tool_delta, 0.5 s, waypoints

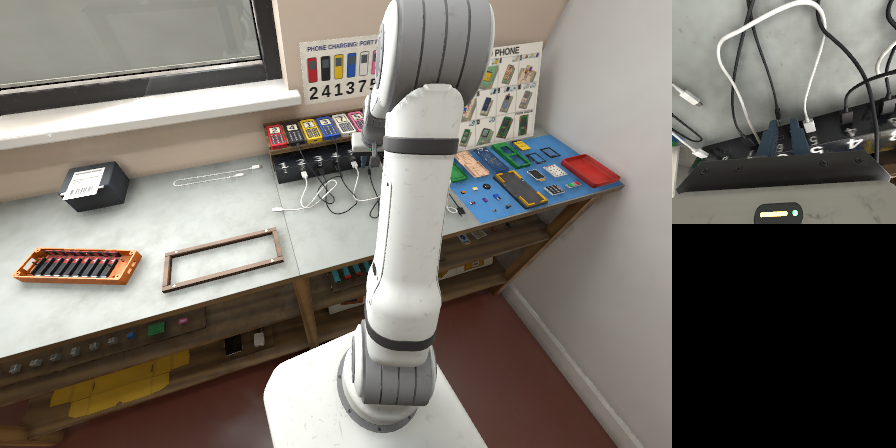R 98 526 680, -1 94 35, -100 0 -4, 17. Base. Camera 572, 0 77 64, 100 0 0

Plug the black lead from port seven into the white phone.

R510491530499500498500 B500500500
